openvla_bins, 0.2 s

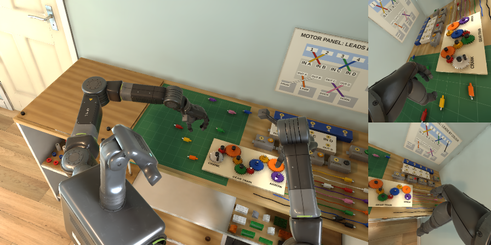R 332 102 941, -4 69 72, 75 -45 48, 96, tips 15 -12 123, 21 106 124, 4 106 125, -13 107 122, -28 104 102. L 56 26 1313, -3 70 72, -95 21 -24, 36, tips 15 -21 124, 23 -73 125, 6 -72 125, -10 -40 66, -21 -39 60. Base. Camera 1058, 4 -69 -72

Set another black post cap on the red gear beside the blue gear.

128 128 128 128 128 128 255 128 128 128 128 128 128 128 128 128 128 128 128 128 128 128 96 111 143 129 114 116 97 128 128 128 128 128 128 128 128 128 128 128 128 128 128 128 128 128 128
